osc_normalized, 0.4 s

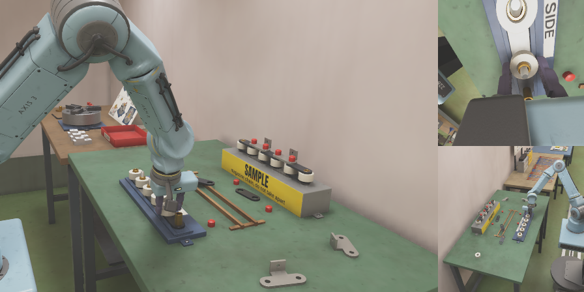R 471 11 43, 1 28 -96, 100 -3 1, 39. Base. Camera 133 -800 454, 50 82 -28, 86 -50 5

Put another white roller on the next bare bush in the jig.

[0.001, 0.000, 0.000, 0.002, 0.012, 0.001, -0.49, 0.000, 0.000, 0.000]
